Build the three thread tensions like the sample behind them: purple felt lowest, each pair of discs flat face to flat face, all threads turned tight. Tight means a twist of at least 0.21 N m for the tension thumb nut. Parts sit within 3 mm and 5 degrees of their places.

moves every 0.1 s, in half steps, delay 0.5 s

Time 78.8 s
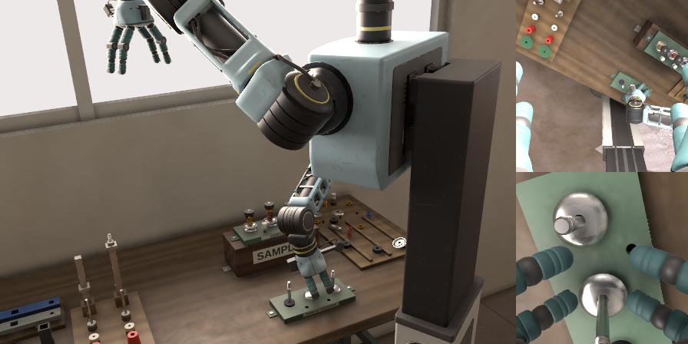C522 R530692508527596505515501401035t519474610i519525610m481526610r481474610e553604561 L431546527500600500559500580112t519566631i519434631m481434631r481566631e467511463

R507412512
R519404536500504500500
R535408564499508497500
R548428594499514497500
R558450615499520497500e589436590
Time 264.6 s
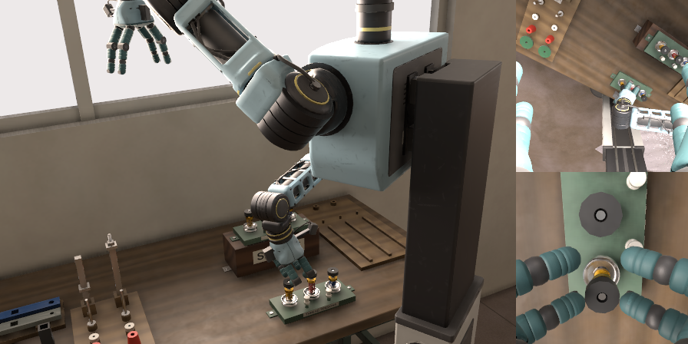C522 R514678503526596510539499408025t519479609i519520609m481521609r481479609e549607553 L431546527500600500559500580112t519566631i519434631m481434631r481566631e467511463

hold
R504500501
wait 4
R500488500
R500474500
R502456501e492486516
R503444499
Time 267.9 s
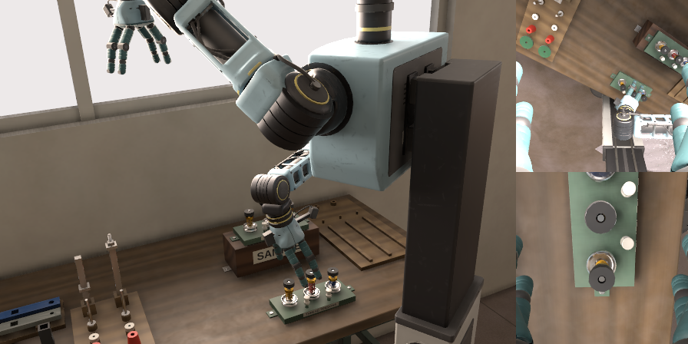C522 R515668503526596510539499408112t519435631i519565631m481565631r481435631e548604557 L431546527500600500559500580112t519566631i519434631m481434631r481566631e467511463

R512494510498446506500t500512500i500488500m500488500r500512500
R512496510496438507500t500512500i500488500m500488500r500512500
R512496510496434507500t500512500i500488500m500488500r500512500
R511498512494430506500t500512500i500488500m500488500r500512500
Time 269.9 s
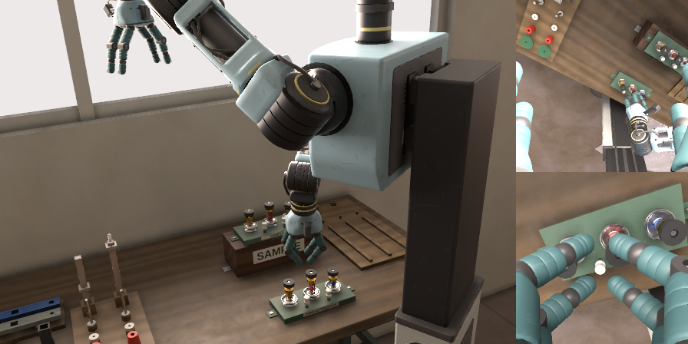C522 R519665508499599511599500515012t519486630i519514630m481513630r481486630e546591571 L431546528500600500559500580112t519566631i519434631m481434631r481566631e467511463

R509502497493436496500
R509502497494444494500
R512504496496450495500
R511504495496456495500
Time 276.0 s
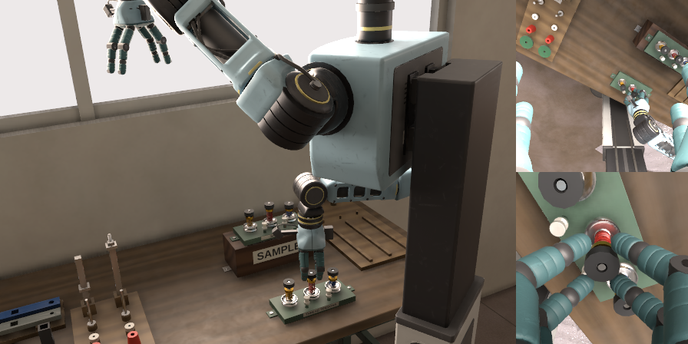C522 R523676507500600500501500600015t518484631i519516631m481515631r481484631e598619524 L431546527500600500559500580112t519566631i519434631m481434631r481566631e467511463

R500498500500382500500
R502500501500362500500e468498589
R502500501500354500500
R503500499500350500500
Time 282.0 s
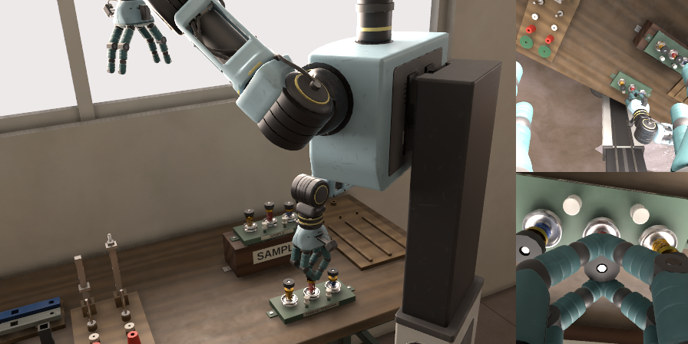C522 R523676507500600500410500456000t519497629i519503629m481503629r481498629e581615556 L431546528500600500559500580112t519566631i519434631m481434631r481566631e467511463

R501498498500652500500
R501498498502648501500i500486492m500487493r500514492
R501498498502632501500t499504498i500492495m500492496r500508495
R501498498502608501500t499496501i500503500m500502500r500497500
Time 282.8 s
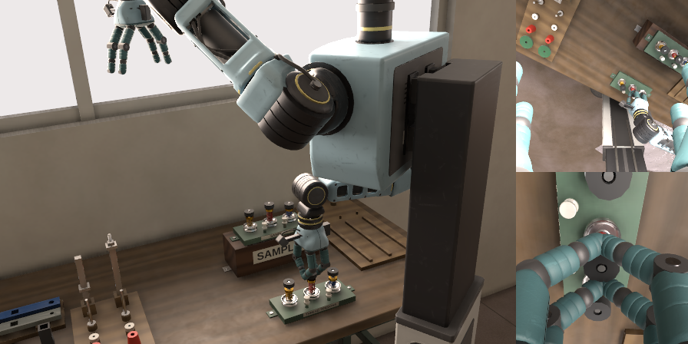C522 R523676507500600500462500592000t519497629i519503629m481503629r481498629e595620533 L431546528500600500559500580112t519566631i519434631m481434631r481566631e467511463

Rt500499500i500502500m500502500r500497500
Rt500501500i500499500r500501500
R501500498500496500500m500499500r500503500
R501500498500474500500i500498500m500499500
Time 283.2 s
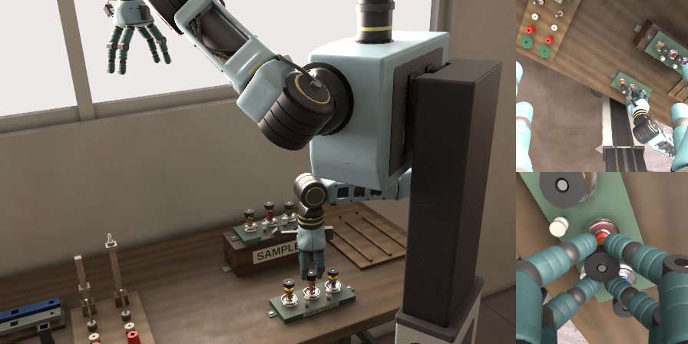C522 R523676507500600500500500600008t519487631i519511631m481512630r481489631e598620525 L431546527500600500559500580112t519566631i519434631m481434631r481566631e467511463

R501500498500448500500
R501498498500410500500
R501498498500382500500
R500498500500362500500
R502500501501352498500
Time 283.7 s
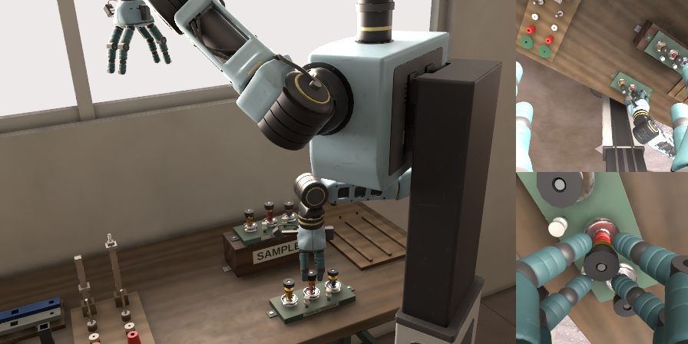C522 R524676507500600500501500600014t518485631i519515631m481515631r481484631e598619525 L431546527500600500559500580112t519566631i519434631m481434631r481566631e467511463

R502500501499350497500e454490587
R502500501499348497500
R502500501498348499500
R503500499498348499500
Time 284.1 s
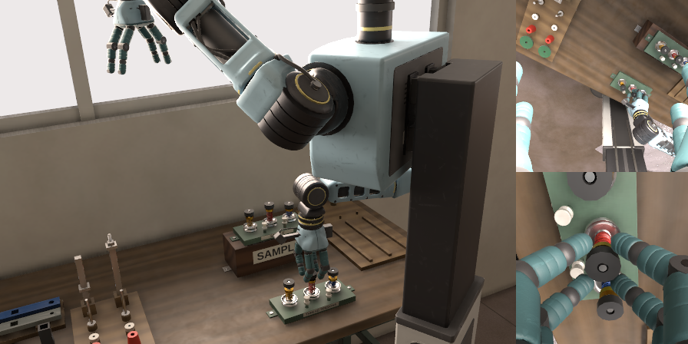C522 R523676507499600500463499593013t518486631i519514631m481515631r481486631e596620531 L431546527500600500559500580112t519566631i519434631m481434631r481566631e467511463

R503500499500348500500
R503500499500348500500
R501500498501348498500
R502500501501348498500
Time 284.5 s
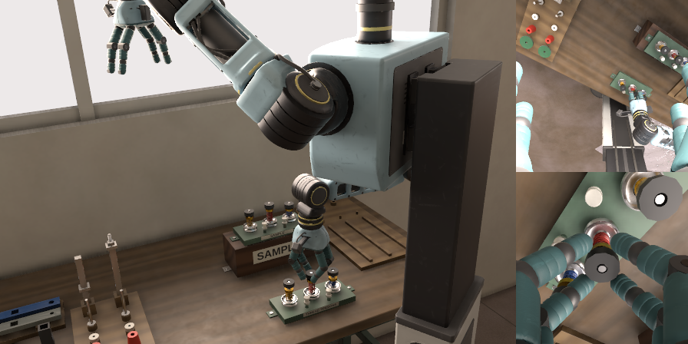C522 R523676507500600501408499539012t518486631i519514631m481515631r481486631e590619544 L431546527500600500559500580112t519566631i519434631m481434631r481566631e467511463

R502500501501348498500
R502498501499348497500
R501498498499348497500
R503498499501348498500
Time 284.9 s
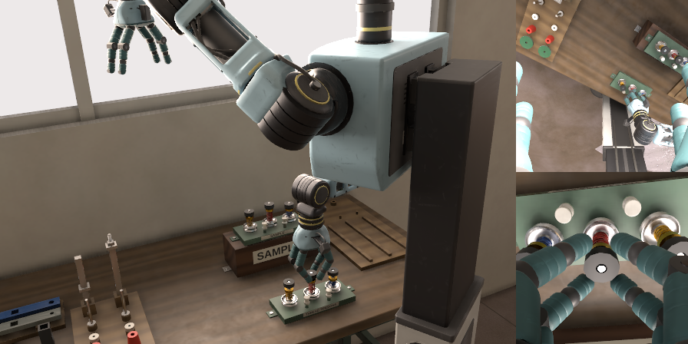C522 R523676507499600500409499459012t518486631i519514631m481515631r481486631e583615555 L431546528500600500559500580112t519566631i519434631m481434631r481566631e467511463

R501500498500348500500
R502500501500348500500e439456534
R500500500500348500500
R500498500501348498500
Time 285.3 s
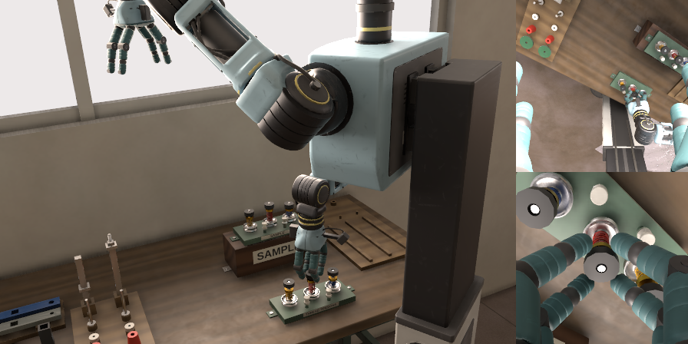C522 R523676507499600500468500405012t518486631i519514631m481515631r481486631e575611562 L431546528500600500559500580112t519566631i519434631m481434631r481566631e467511463

R503498499501348498500
R503500499501348498500
R503500499501348498500
R502500501501348498500
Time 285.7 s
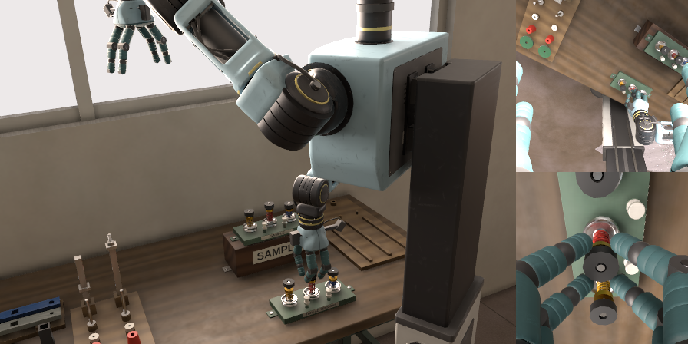C522 R523676507499600500547500412012t518486631i519514631m481515631r481486631e566605568 L431546528500600500559500580112t519566631i519434631m481434631r481566631e467511463

R500498500501348498500
R500498500500350500500t500505500i500495500m500496500r500505500
R500498500500368500500
R503500499500392500500t500506500i500495500m500495500r500506500
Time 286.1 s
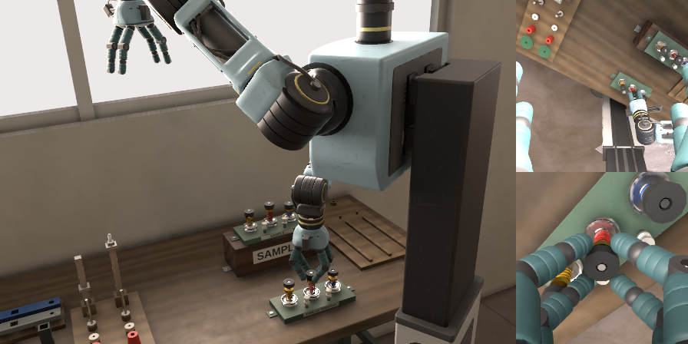C522 R523676507500600500596501474012t518486631i519514631m481515631r481486631e557598571 L431546528500600500559500580112t519566631i519434631m481434631r481566631e467511463

R502500501501430498500t500506500i500495500m500495500r500506500
R503500499501462498500t500506500i500495500m500495500r500506500
Ri500495500m500495500
R503498499500494500500t500502499i500498499m500499500r500502499
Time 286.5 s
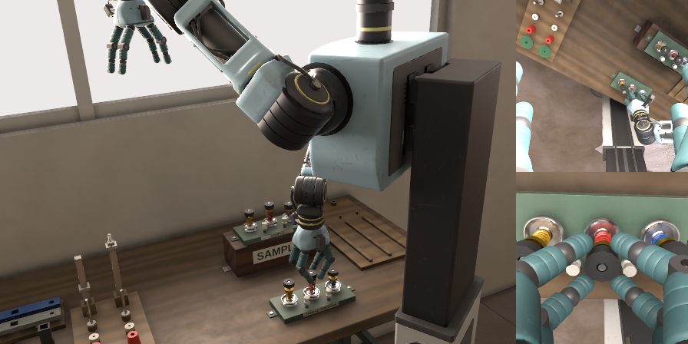C522 R523676507500600500585500552011t518486631i519514631m481514631r481486631e547591572 L431546528500600500559500580112t519566631i519434631m481434631r481566631e467511463

Rt500507496i500490495m500491496r500510495
Rt500512494i500483491m500484492r500518491
R501500498500504500500t500515492i500479488m500480489r500522488
R501500498500526500500t500514493i500479489
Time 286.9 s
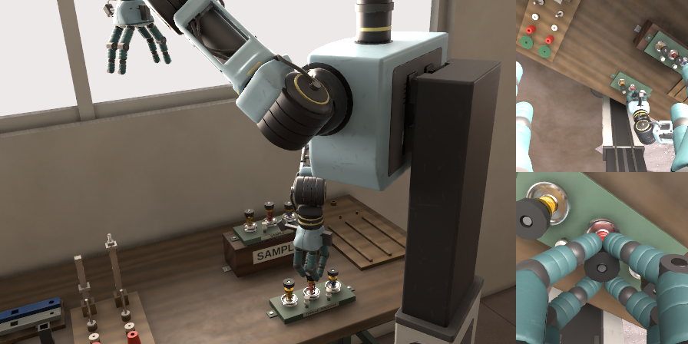C522 R523676507500600500552500585000t518493632i519508631m481509631r481492632e542586572 L431546527500600500559500580112t519566631i519434631m481434631r481566631e467511463

R501498498500554500500m500482490
R503498499499590502500t499510495m500485492r500518490
R503498499499618502500i500482490
R503498499500638500500
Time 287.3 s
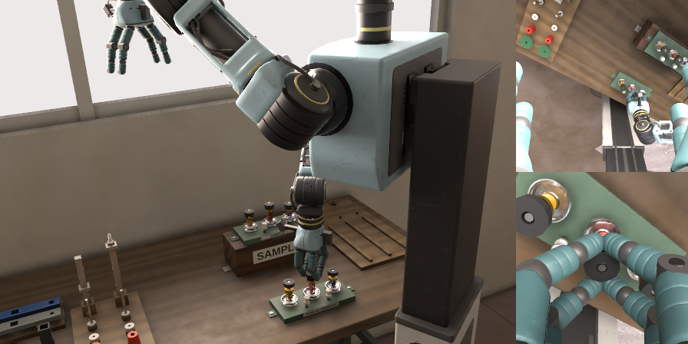C522 R523676507500600500550500587000t519495631i519507631m481506631r481494631e542585572 L431546527500600500559500580112t519566631i519434631m481434631r481566631e467511463

R503498499500648500500
R503498499500652500500
R503498499500652500500
R503498499500652500500
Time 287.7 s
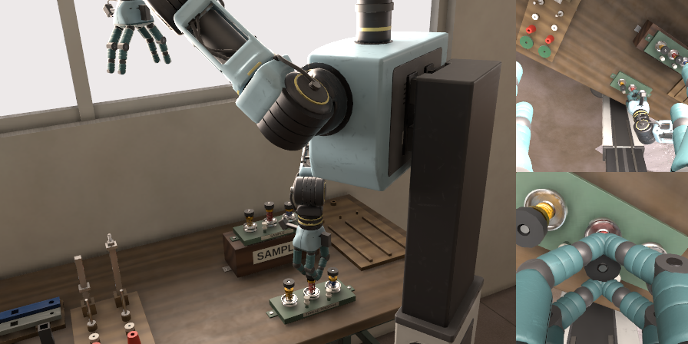C522 R523676507500600500568500573000t519498629i519504630m481503629r481497630e544588572 L431546527500600500559500580112t519566631i519434631m481434631r481566631e467511463

R503498499500652500500
R503498499500652500500
R503498499500654500500
R503498499501654503500r500517490
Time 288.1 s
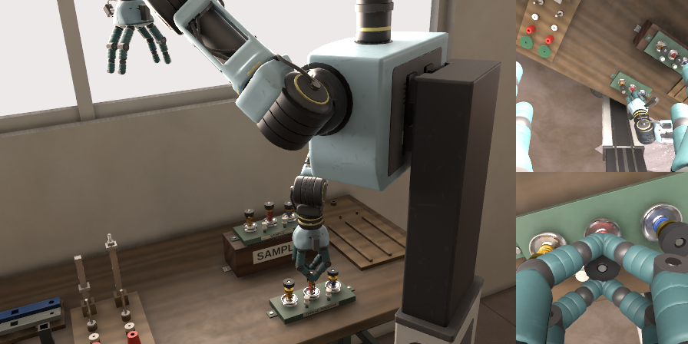C522 R523676507500600500600500507000t519498630i519504630m481503630r481497630e553595572 L431546528500600500559500580112t519566631i519434631m481434631r481566631e467511463

R501500498502654501500
R501498498502652501500
R501498498500652500500
R501498498499652502500
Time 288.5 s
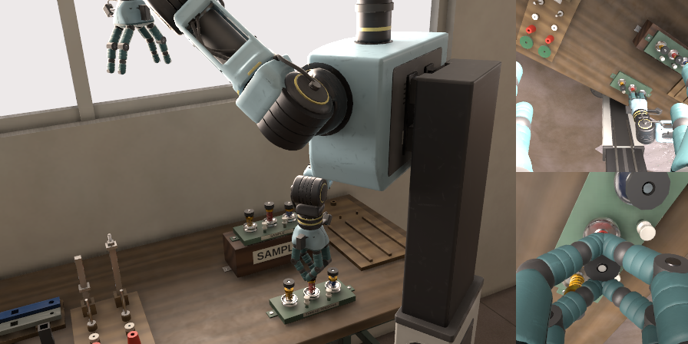C522 R523676507500600500573500432000t519498630i519504630m481503630r481497630e562602570 L431546528500600500559500580112t519566631i519434631m481434631r481566631e467511463

R501498498499652502500
R501498498500652500500
R501498498500654500500i500484491m500485492
R501498498500654500500
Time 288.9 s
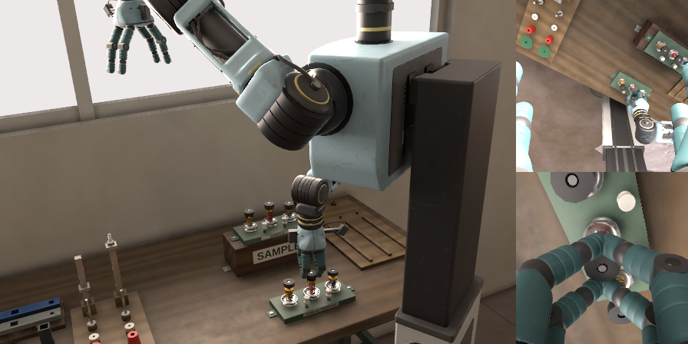C522 R523676507500600500500500400000t519498630i519504630m481503630r481498630e570608565 L431546528500600500559500580112t519566631i519434631m481434631r481566631e467511463

R501500498502654501500
R501500498502652501500r500516491
R501498498502652501500t499510495m500486492
R501498498500652500500
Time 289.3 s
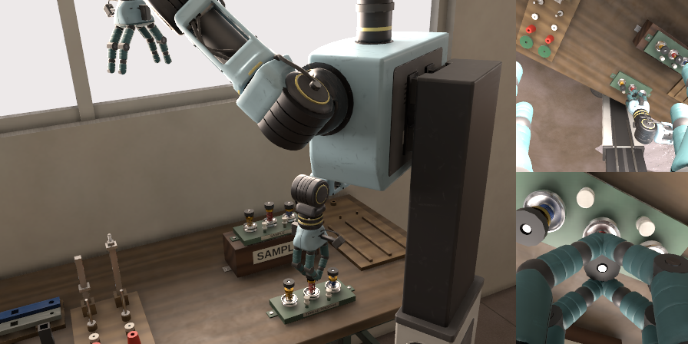C522 R523676507500600500427500431000t519498630i519503630m481503630r481498630e579613559 L431546528500600500559500580112t519566631i519434631m481434631r481566631e467511463

R501498498500652500500
R501498498500652500500i500485492r500515491
R501500498502650501500t499510495m500487493e534504415
R501500498502632501500t499505497i500491495m500492495r500509494
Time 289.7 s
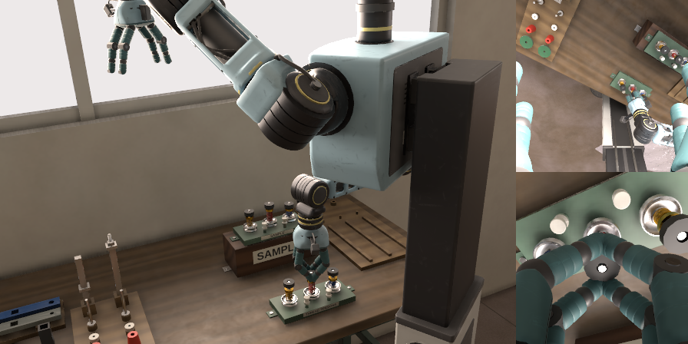C522 R523676507500600500400500506000t519498630i519504630m481503630r481498630e587617549 L431546528500600500559500580112t519566631i519434631m481434631r481566631e467511463

R501500498502608501500t499495500i500502499m500503500r500497499
R501498498502572501500t499489501i500510501m500510501r500489501
Rt499488501i500512501m500511501r500487501
Rt499489502i500513502m500512502r500487502
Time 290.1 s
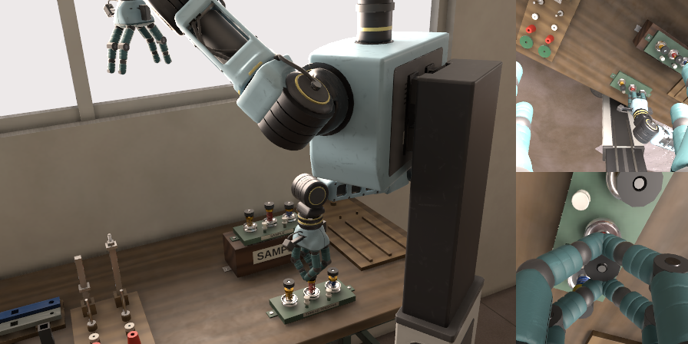C522 R523676507500600499436501577000t519498630i519503630m481503630r481498630e594620537 L431546528500600500559500580112t519566631i519434631m481434631r481566631e467511463

R503500499t500495501i500509501m500507501r500490501
Rt500499500i500502500m500502500r500497500
Rt500501500i500499500m500499500r500501500
R501500498500496500500
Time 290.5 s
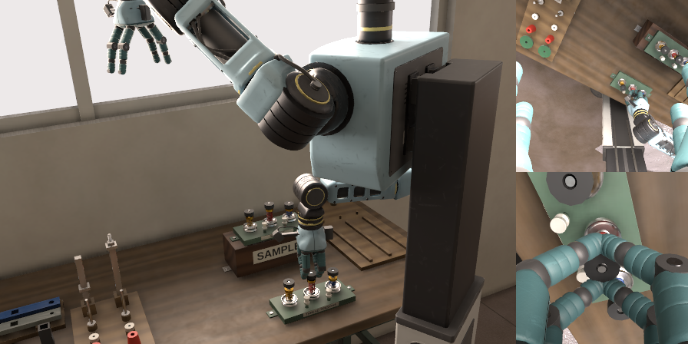C522 R523676507500600500494500600000t519494630i519505629m481506630r481496630e598620526 L431546527500600500559500580112t519566631i519434631m481434631r481566631e467511463

R501498498500474500500t500501500
R501498498500448500500
R503498499500410500500r500501500
R500500500500382500500e472500579
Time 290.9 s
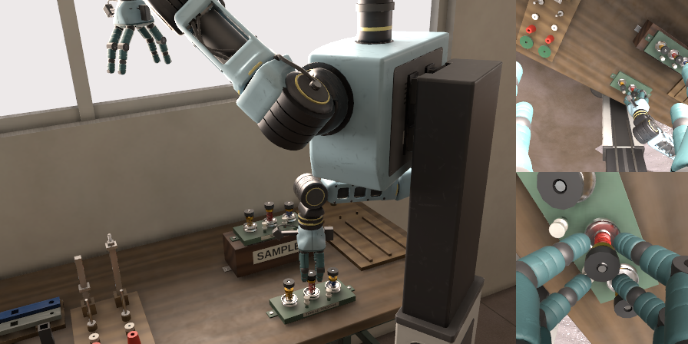C522 R523676507500600500501500600016t518484631i519516631m481516631r481483631e598620524 L431546527500600500559500580112t519566631i519434631m481434631r481566631e467511463

R502500501500362500500
R502500501500352500500
R503500499499350497500
R503500499501348498500
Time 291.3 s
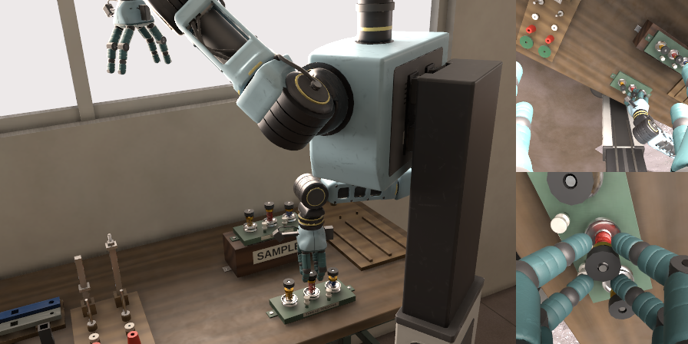C522 R523676507500600500486500599013t518485631i519515631m481515631r481485631e598620526 L431546527500600500559500580112t519566631i519434631m481434631r481566631e467511463

R503500499501348498500
R502500501498348499500
R502500501498348499500
R502500501498348499500
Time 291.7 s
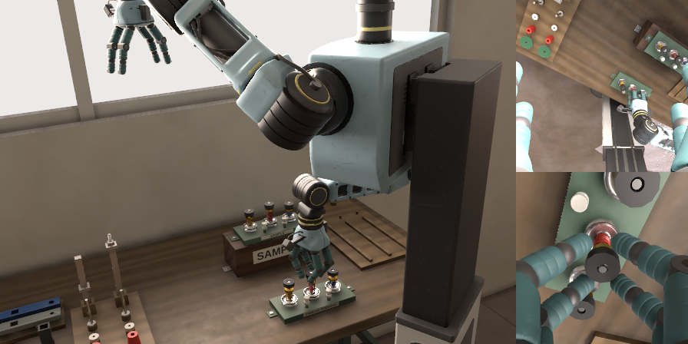C522 R523676507499600500424499565013t518485631i519515631m481514631r481486631e593619538 L431546528500600500559500580112t519566631i519434631m481434631r481566631e467511463

R503500499500348500500e444470559
R503500499501348498500
R503498499501348498500
R502498501501348498500
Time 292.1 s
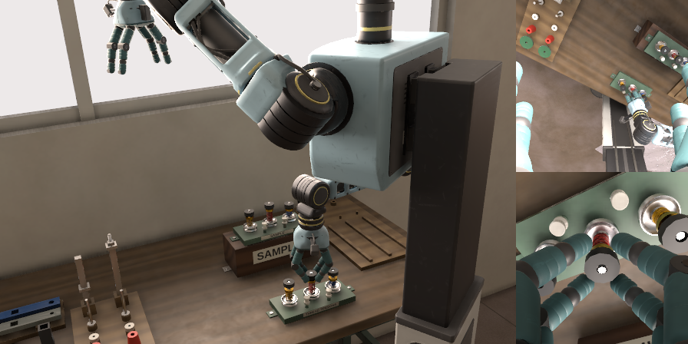C522 R523676507500600500401500489013t518485631i519515631m481514631r481486631e586617550 L431546527500600500559500580112t519566631i519434631m481434631r481566631e467511463

R502500501501348498500
R502500501500348500500
R503500499498348499500
R501498498498348499500
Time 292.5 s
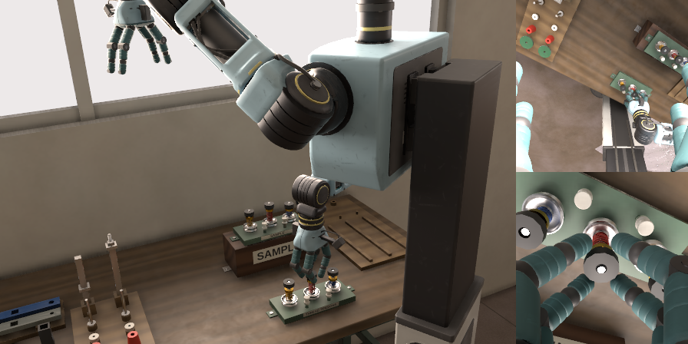C522 R524676507499600500440500420013t518485631i519515631m481514631r481486631e579613559 L431546528500600500559500580112t519566631i519434631m481434631r481566631e467511463

R501498498501348498500
R500498500501348498500
R500500500500348500500
R502500501500348500500
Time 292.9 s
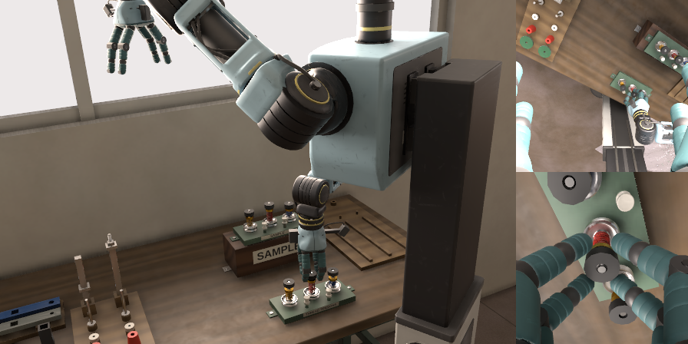C522 R524676507499600500518500402013t518485631i519515631m481514631r481486631e570608566 L431546528500600500559500580112t519566631i519434631m481434631r481566631e467511463

R503500499500348500500
R503498499500348500500
R501498498500348500500
R500498500501350498500t500506500i500495500m500495500r500505500
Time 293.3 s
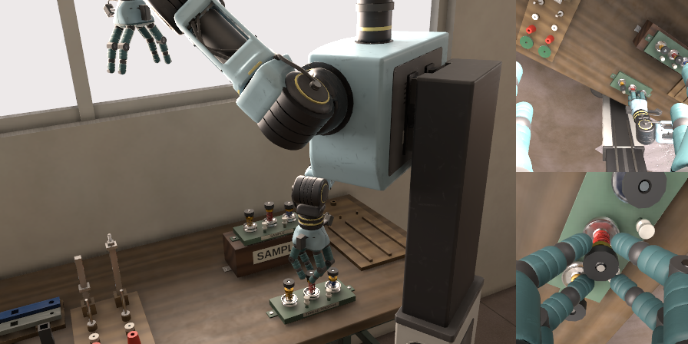C522 R524676507500600500584500446013t518485631i519515631m481514631r481486631e562602570 L431546528500600500559500580112t519566631i519434631m481434631r481566631e467511463

R500500500501368498500
R502500501500392500500t500506500i500495500m500495500r500505500
R502500501500428500500t500506500i500495500m500495500r500505500
Rt500505500i500495500m500495500r500505500
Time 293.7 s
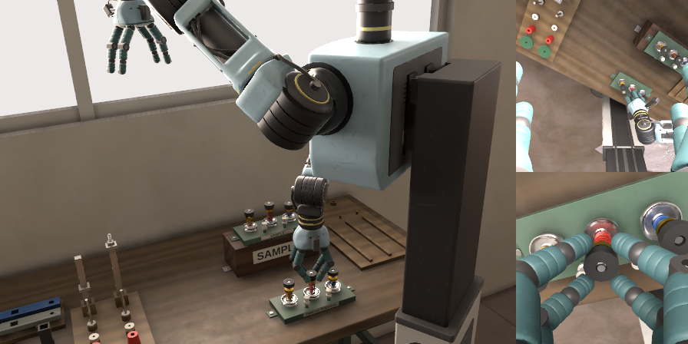C522 R524676507500600499597500524013t518485631i519515631m481514631r481486631e553595572 L431546528500600500559500580112t519566631i519434631m481434631r481566631e467511463

Ri500495500m500495500r500505500
Rt500504498i500495498m500495498r500506498
Rt500509495i500488494m500489494r500512494
Rt500511494i500485492m500486492r500515492
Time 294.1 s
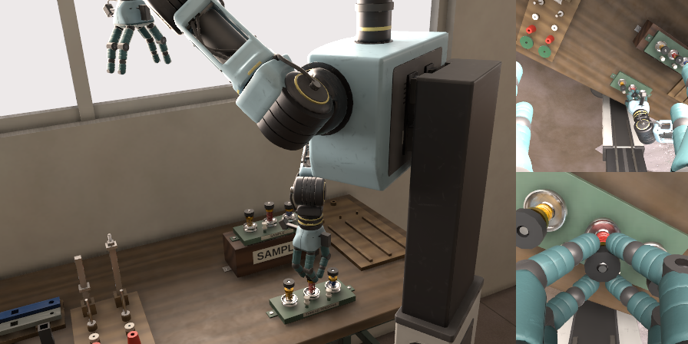C522 R523676507500600500560500580003t518491631i519510631m481510631r481490631e544587572 L431546527500600500559500580112t519566631i519434631m481434631r481566631e467511463

R503500499500504500500t500510495i500486493m500487493
R503498499500526500500
R503498499502552501500m500488494
R501498498500590500500
R501498498500618500500
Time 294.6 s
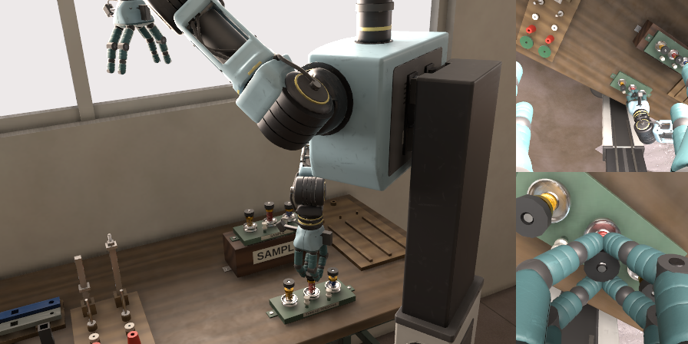C522 R523676507500600500550500587000t519495631i519507631m481506631r481493631e542586572 L431546527500600500559500580112t519566631i519434631m481434631r481566631e467511463

R501498498500638500500t499507497i500488494m500489495
R503498499500648500500t499508496i500487493m500487493r500514492
R503498499502652501500t499509495i500485491m500485492r500516491
R503498499502652501500t499510495i500484491r500517491
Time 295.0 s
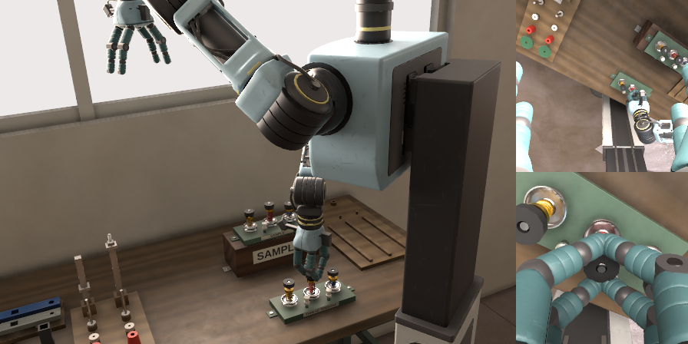C522 R523676507500600500563500578000t519498629i519504630m481505630r481495631e543587572 L431546528500600500559500580112t519566631i519434631m481434631r481566631e467511463

R503498499502652501500m500485492
R503498499499652502500r500516491
R503498499499654502500
R503498499499654502500
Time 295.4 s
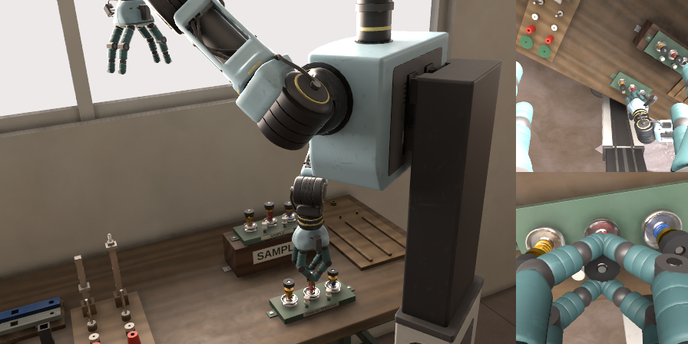C522 R523676507500600500599500517000t519498630i519504630m481503629r481496630e551593572 L431546528500600500559500580112t519566631i519434631m481434631r481566631e467511463

R503498499500654500500
R503498499500652500500
R503498499500652500500
R503498499500652500500
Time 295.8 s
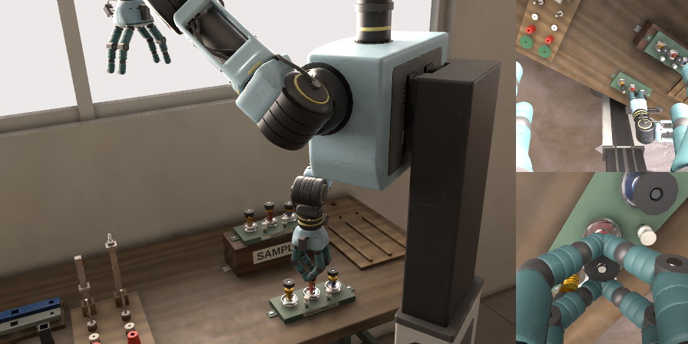C522 R523676507500600500580500440000t519498630i519504630m481503629r481497630e560600570 L431546527500600500559500580112t519566631i519434631m481434631r481566631e467511463

R501498498500652500500
R504498498500652500500
R502498497502654501500i500483491
R502498497502654501500
